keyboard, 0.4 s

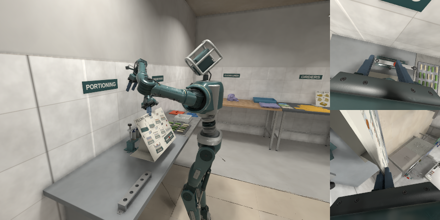R -112 321 1098, 12 68 -72, 80 -50 -34, 2. L -258 144 1169, -46 87 19, 39 1 92, 60. Base. Camera 638, 0 25 97, 100 -1 0

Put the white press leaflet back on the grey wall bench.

R> f41 s1 x2
